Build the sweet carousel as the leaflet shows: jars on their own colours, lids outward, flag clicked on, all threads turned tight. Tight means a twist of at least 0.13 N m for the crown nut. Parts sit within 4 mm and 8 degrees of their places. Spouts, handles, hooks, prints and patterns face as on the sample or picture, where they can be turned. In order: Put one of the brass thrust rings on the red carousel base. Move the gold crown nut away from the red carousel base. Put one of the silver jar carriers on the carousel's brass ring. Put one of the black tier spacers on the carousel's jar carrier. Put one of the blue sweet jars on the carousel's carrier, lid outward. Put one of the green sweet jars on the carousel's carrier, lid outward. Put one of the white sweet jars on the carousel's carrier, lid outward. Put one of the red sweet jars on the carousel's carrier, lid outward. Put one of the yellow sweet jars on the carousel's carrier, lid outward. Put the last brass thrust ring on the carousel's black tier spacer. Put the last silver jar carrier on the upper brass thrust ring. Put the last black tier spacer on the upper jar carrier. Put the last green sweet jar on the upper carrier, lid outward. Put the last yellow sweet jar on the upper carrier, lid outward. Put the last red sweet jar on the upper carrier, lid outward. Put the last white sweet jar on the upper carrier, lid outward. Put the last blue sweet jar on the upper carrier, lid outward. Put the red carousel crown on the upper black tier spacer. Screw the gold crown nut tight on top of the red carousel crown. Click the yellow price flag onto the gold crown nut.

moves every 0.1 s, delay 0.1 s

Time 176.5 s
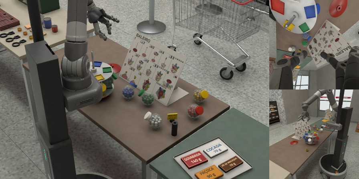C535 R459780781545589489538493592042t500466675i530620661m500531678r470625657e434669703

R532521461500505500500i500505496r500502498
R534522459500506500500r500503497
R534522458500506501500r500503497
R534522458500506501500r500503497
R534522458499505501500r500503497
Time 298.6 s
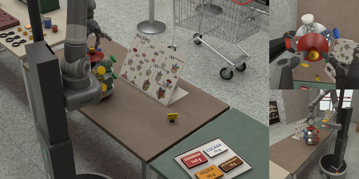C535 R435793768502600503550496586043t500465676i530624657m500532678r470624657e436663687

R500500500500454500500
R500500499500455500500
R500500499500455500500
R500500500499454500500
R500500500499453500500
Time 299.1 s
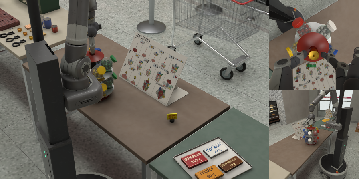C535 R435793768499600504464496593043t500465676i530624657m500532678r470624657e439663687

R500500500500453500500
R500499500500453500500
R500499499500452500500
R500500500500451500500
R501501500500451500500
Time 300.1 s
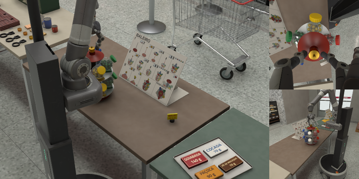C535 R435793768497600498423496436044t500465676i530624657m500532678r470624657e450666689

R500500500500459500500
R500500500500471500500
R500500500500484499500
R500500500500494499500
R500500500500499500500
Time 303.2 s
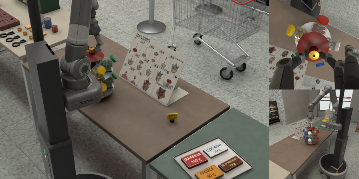C535 R435793768497600502423496563030t500471676i530607671m500525677r470597676e440664687

R500500501500547500500
R500500500500546500500
R500500501500546500500
R500500501501546500500
R500500500501545500500
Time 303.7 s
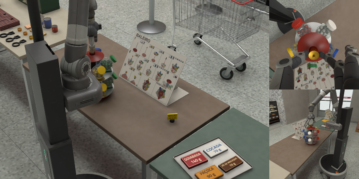C535 R435793768500600503503497600030t500471676i530607671m500524677r470597676e437663687

R500500500500546500500
R501500500500547500500
R501500500500547500500
R500500500500547500500
R500500500500548500500
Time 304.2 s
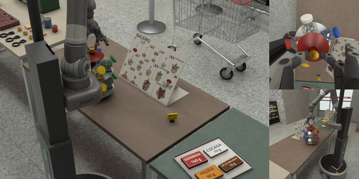C535 R435793768503600502580497560030t500471676i530607671m500524677r470597676e434663688

R500500500500548500500
R500500500500548500500
R500500500500549500500
R500500500501549500500
R500500500500550499500
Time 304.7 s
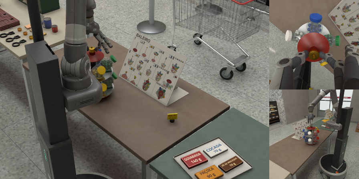C535 R435793767503600499598497479030t500471676i530607671m500525677r470597676e433664690

R500500500500550500500
R500500500500550500500
R500500500500549500500
R500500500500547500500
R500500500500540500500
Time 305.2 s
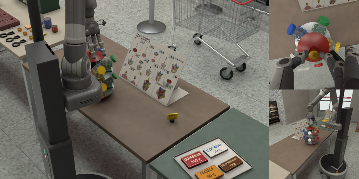C535 R435793767501600496530496405030t500471675i530607671m500525678r470597676e431664691

R500500500500528500500
R500500500500515500500
R500500500500506500500
hold
hold
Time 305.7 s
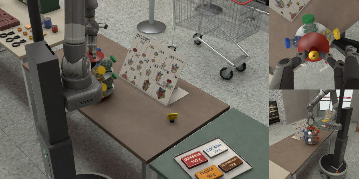C535 R435793767499600496493496400030t500471675i530607671m500525678r470597676e430664691

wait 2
Rt500504499m500495499r500499500
Rt500501500m500499500r500499500
Rt500498500m500501500r500501500
Rt500497500m500502500r500501500
Rt500496500m500503500
Rt500495500i500505497m500506500r500508496
Rt500497500i500510493m500505500r500515491
Ri500513490r500516490
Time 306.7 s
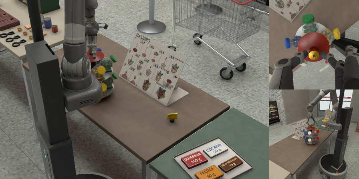C535 R435793767499600496493496400042t500466676i530611668m500531678r470604672e430664691

Ri500511491r500514490
Ri500508493r500513490
R501500500500496500500i500508493r500510492
R501500500500489500500i500508493r500507494
R500500500500477500500i500505496
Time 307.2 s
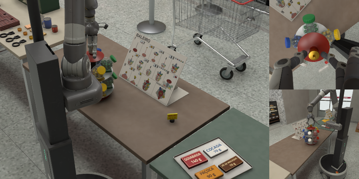C535 R435793767500600496498496400044t500465676i530621661m500533678r470622659e431664691

R500500500500464500500i500503497
R500499500500455500500
R500499500500451500500
R500500500500450500500
R500500500500450500500
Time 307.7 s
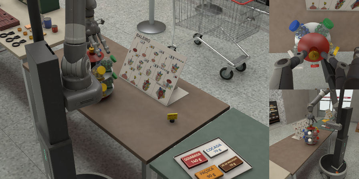C535 R435793768503600497576496435044t500465676i530625657m500533678r470624657e432664691

R500500500500451500500
R501500500500451500500
R500500500500451500500
R500500500500452500500
R500500500500452500500
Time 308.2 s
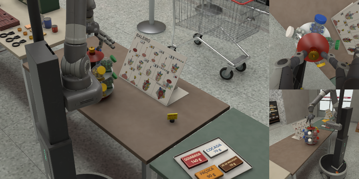C535 R435793768504600500599496515044t500465676i530625657m500533678r470624657e433664689

R500500499500452500500
R500500499500453500500
R500500500500453500500
R500500500500452500500
R500500500500453500500
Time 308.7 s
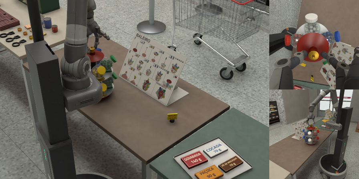C535 R435793768502600504538496592044t500465676i530625657m500533678r470624657e436663687

R500499500500453500500
R500499500499453500500
R500500500499453500500
R500500500500453500500
R500500500500452500500
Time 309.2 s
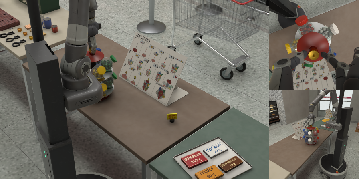C535 R435793768499600503458497591044t500465676i530625657m500533678r470624657e438663687

R500500499500452500500
R500500500500452500500
R500500500499452500500
R500500499499451500500
R501500500500451500500
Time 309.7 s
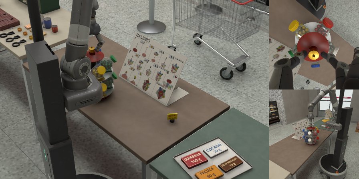C535 R434793768497600500402497520044t500465676i530625657m500533678r470624657e443664688

R500500500500451500500
R500500500500450500500
R500500500500450500500
R500500499500452500500
R500500499500454500500
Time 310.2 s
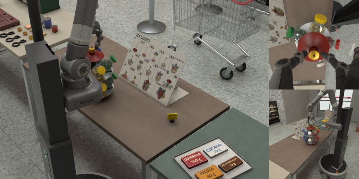C535 R435793767497600498428496431044t500465676i530625657m500533678r470624657e449666690

R500500500500464500500
R500500500500476500500
R500500500500488500500
hold
R500500500500500500500
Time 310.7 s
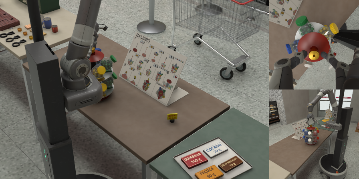C535 R435793767499600497470496405044t500465676i530625657m500533678r470624657e453668690

hold
Rt500502500m500498500
Rt500510500m500489500
Rt500503499i500499501m500496499r500499501
Rt500501500i500500501m500499500r500501500
Rt500501499m500497499
Rt500505499i500497503m500492498r500496503
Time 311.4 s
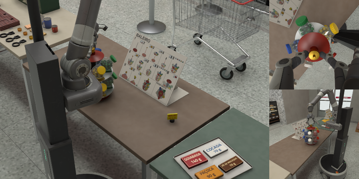C535 R435793767499600497470496405035t500469676i530625657m500528678r470626656e453668690

Rt500508498i500493506m500488497r500493506
Ri500490508m500488497r500491507
Ri500491507r500493505
R500499500500506500500i500492506r500495503
R500500500500515500500t500507498i500492505r500499501
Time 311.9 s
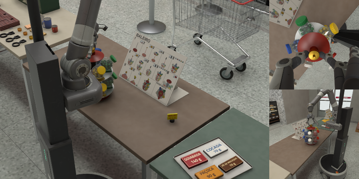C535 R435793767499600497469496405031t500471675i530614666m500525678r470609670e453668690

R500500500500528500500i500492505
R500499500500541500500i500493504r500503498
R500500500500548500500i500493504r500501499
R500500500500550500500i500493504
R500499500500551500500
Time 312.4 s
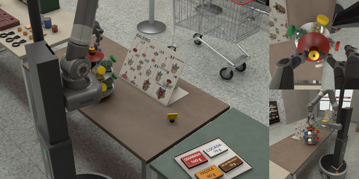C535 R435793767497600498420496440031t500471675i530604672m500525678r470607671e449666690

R500500500500551500500
R500500500500550500500
R500499500500550500500
R500499501500549500500
R500499501500548500500
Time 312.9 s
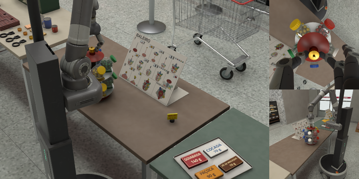C535 R435793768497600501409496541031t500471675i530599675m500525678r470603673e442664688

R500499500500548500500
R500500500500547500500
R500500501500547500500
R500499501500547500500
R500499500500547500500
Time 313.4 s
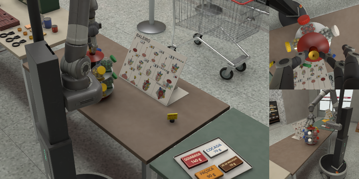C535 R435793768499600503478497598031t500471675i530599675m500525678r470603673e438663687

R500499500500546500500
R500499500500546500500
R500499500500547500500
R500499500500547499500
R500499500500546499500
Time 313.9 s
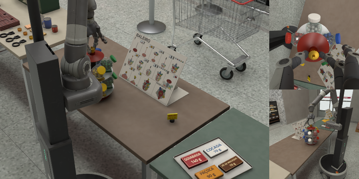C535 R435793768502600502563497578031t500470675i530599675m500525678r470603673e435663688

R500499500501546500500
R500499500501547500500
R500499500500548500500
R500499501500549500500
R500499501500549500500
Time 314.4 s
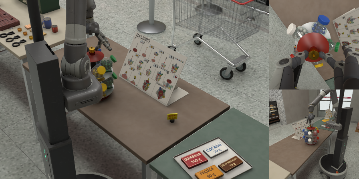C535 R435793767504600500600496497031t500471675i530599675m500525678r470603673e433664690

R500499500500549500500
R500499500500548500500
R500499500501542500500
R500499500500531500500
R500499500500518500500
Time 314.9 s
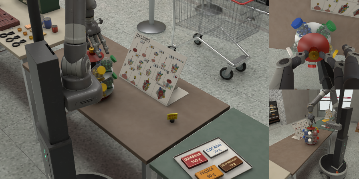C535 R435793767502600497562497422030t500471675i530599675m500525678r470603673e432664691

R500500500500507500500
hold
hold
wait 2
Rt500512496i500501499m500482493r500507496
Rt500520493m500470487
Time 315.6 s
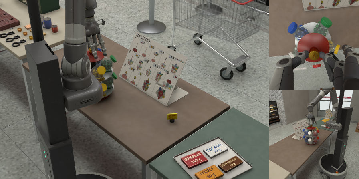C535 R435793768502600497554496416030t500471675i530599675m500525678r470603673e431664691

R500500500500502500500t500523492i500499500m500466485r500505497
R500500500500504500500i500497501m500466484r500501499
R500500499500507500500i500496501
R500500499500509500500i500497501m500465484
R500500499500509500500
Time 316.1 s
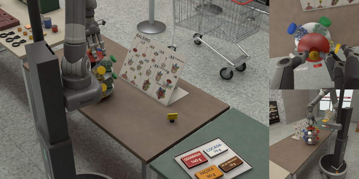C535 R435793768501600497549497413028t500473675i530596675m500524677r470606672e431664691

R499500499500508500500
R499500499500506500500
hold
hold
hold
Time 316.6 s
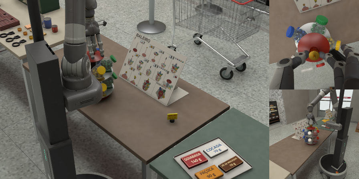C535 R435793768501600497539497408028t500473675i530595676m500524677r470604673e431664691

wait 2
R499500500500504500500
R499500500500507500500
R499500499500509500500
R499500499500510500500
R499500499500509500500
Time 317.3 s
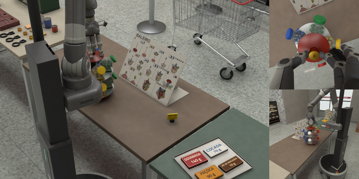C535 R435793768501600497529497404028t500473675i530595676m500524677r470604673e431664691

R498500499500507500500
R498500499500505500500
hold
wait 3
Rt500511497m500482494r500502499
Rt500499500m500499500r500501500
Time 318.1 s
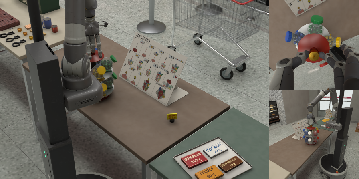C535 R436793768501600497523497403028t500473675i530595676m500524677r470603673e431664691

Rt500499500m500501500
Rt500498500m500502500
R498500500t500497500m500503500r500499501
Rt500495500i500508496m500506500r500506497
Rt500494500i500519490r500513491
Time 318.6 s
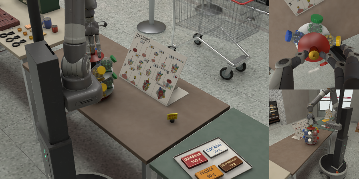C535 R435793767501600497522497402036t500469675i530595676m500528678r470604673e431664691

Rt500497500i500520488r500509494
R501500500i500518488r500512491
Ri500512491r500510492
Ri500508494r500506495
Rr500505495
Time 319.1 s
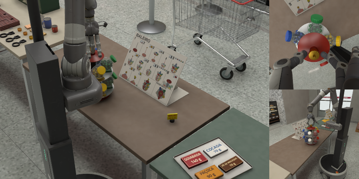C535 R435793767501600497522497402044t500465675i530622659m500533678r470621661e431664691

hold
Ri500502498r500505496
Rr500503497
R500497500t500504500m500495500r500505496
R500491500
R502484498t500504500m500495500
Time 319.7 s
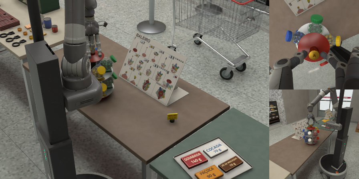C535 R435791768501600497522497402038t500467675i530622659m500529678r470622660e431664690

R505477496t500501500m500499500
R513479492499501500500t500505499i500501499m500491498r500501499
R523489486t500502500i500502498m500499500r500502498
R534501480t500504499i500502498m500493498r500501499
R542508474499501500500t500500501i500504496m500503501r500503497
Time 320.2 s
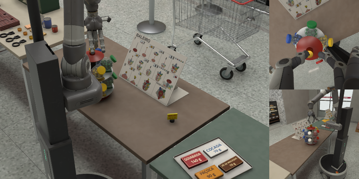C535 R445784761501600496521496402029t500471675i530621660m500523677r470622660e431661682

R546514471499502500500t500500501
R547519471499502500500r500504496
R547523471i500505496
R546526472499501499500
R545527472499502499500i500502498
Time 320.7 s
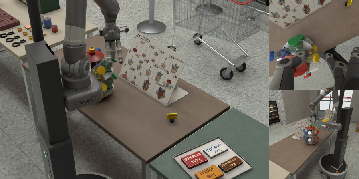C535 R471795745500600495518495402031t500471676i530625657m500526678r470622659e437662682

R544528472499502499500
R544529473
R544530473500502499500
R543530473
R543530474499502499500
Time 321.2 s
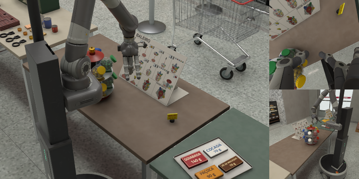C535 R493810731500600494515494401031t500471676i530625657m500526678r470622659e446665689

R543530474
R543530474500501499500
R544530473500502499500
R544530473499502499500
R544530473
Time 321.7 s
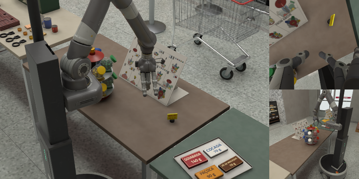C535 R519829715500600492512493401031t500471676i530625657m500526678r470622659e470677697

R544530474500501499500
R543529474500502499500e539526494
R543529474e538528492
R539527476499501499500e533527493
R533523480
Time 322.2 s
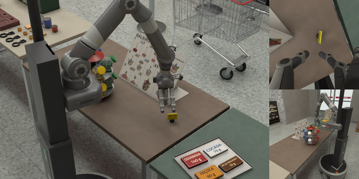C535 R543846700500600491510491401031t500471676i530625657m500526678r470622659e492693694

R525517485500501499500
R516511490
R508505495
hold
R500500500
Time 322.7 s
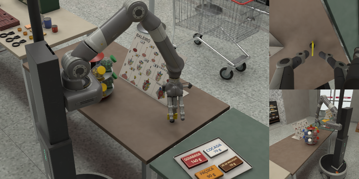C535 R551851695500600492509492401031t500471676i530625657m500526678r470622659e499699691

hold
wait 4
R500500501
hold
R500500501
hold
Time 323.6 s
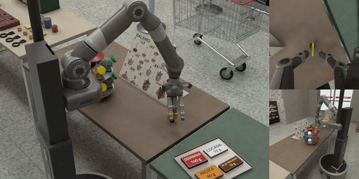C535 R551851695501600491509491401031t500471676i530625657m500526678r470622659e498699692

hold
R500504500
R500508500
R500515501
R500521501
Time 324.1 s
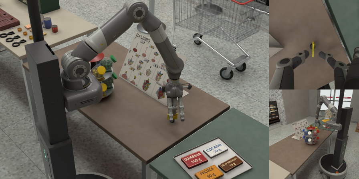C535 R551854696500600491509491401031t500471676i530625657m500526678r470622659e499700692

R499525501
R500523500
R500516500
R500510500
hold
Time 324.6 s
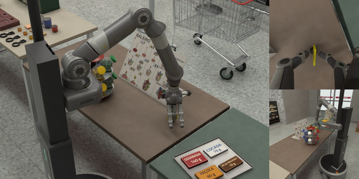C535 R551865696500600491509491401031t500471676i530625657m500526678r470622659e504709694

hold
hold
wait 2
Rt500505500m500495500r500503497
hold
Rt500505500m500495500
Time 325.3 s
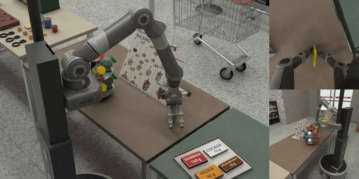C535 R551866696501600491509491401025t500474676i530625657m500523678r470621660e505709694

Rt500505500m500495500
Rt500505500m500495500
Rt500505500m500495500
Rt500505500m500495500
Rt500505500m500495500
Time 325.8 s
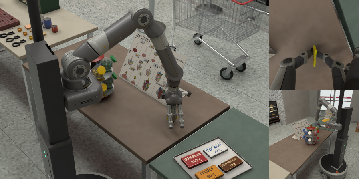C535 R551866696501600491509491401011t500481676i530625657m500516678r470621660e505709694

Rt500505500m500495500
Rt500505500m500495500
Rt500505500m500495500
Rt500505498i500499501m500492497r500503497
R500501500t500515492i500494505m500475486r500500499
Rt500525486i500493506m500461475r500497503
